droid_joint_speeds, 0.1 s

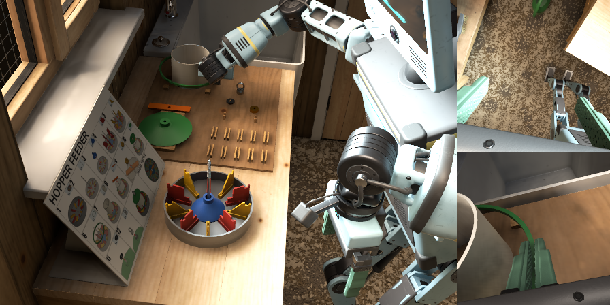R joints 109 69 -122 85 48 -92 -46, 402 -678 53, -22 -79 -57, -96 26 0, 6. L joints 17 126 26 110 131 -94 31, 359 375 398, 0 0 -100, 0 -100 0, 110. Torso joints 459. Base. Camera 633 862 1082, -13 -73 -67, -99 15 4

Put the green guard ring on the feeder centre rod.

[0.51, 0.24, 0.02, 0.31, -0.05, -0.37, -0.39, 1.00, -0.06, 0.00, -0.01, 0.01, -0.02, 0.04, 0.00, 0.00, 0.012, 0.000, 0.000, 0.00]
